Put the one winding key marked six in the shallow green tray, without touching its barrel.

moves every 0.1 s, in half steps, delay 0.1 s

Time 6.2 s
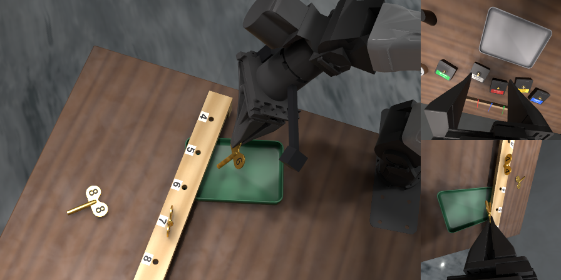C566 R509729349441579482421439492001 L459724218502600500480500402075

R518524504500478533500
R510524500499482528500
R505520496500486523500
R503516498499490516500
R502508499499494508500
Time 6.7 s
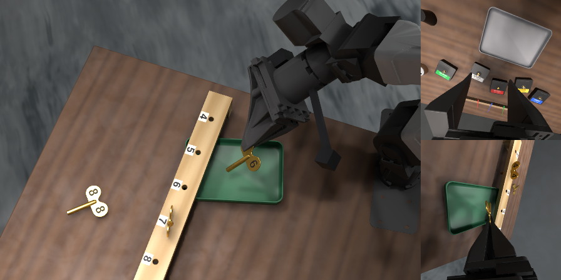C566 R511734349429566473437425482001 L459724218502600500480500402075

hold
hold
R498512497
R494524495
R494530495
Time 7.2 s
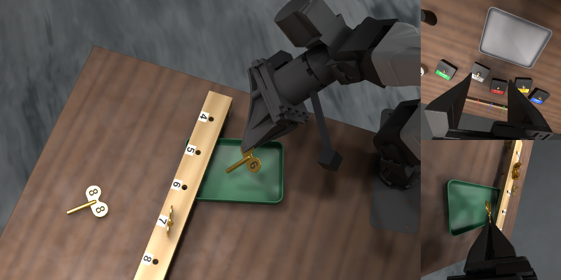C566 R511737349429565472438424482001 L459724218502600500480500402075

R492526493
R494522495
R495518496
R496512498
hold
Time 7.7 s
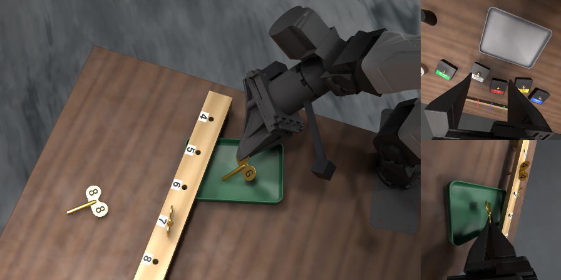C566 R510741348429564472438423482001 L459724218502600500480500402075

hold
hold
R503504498499500498540
R503504498499500498540
R502506496499500498530
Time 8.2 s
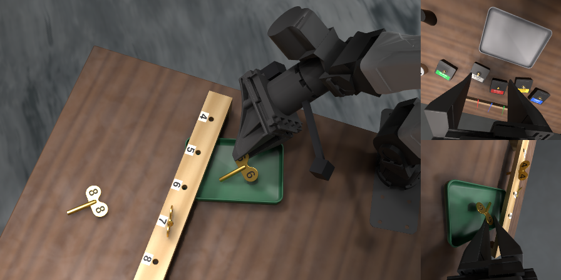C566 R509741348428564472438423482036 L459724218502600500480500402075

hold
hold
hold
R516488505
R531472512
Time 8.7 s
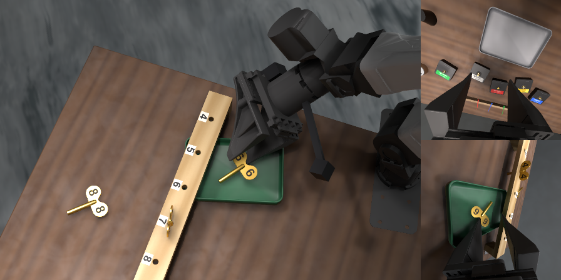C566 R510742348429565472438424482044 L459724218502600500480500402075

R540438517
R537412520
R536396518
R535402514
R525432506
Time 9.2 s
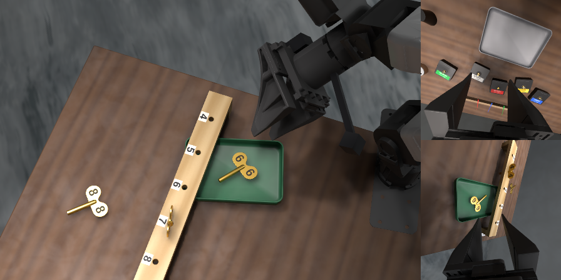C566 R519723352429565473438424483044 L459724218502600500480500402075

hold
hold
hold
hold
hold
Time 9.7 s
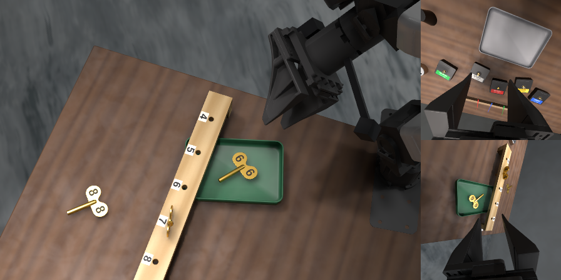C566 R521720353429565472437424483044 L459724218502600500480500402075

hold
hold
hold
hold
hold
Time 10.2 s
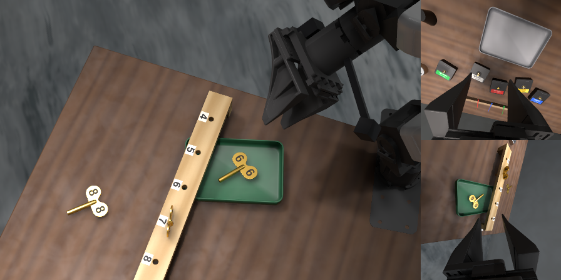C566 R521720353429565472437424483044 L459724218502600500480500402075

done
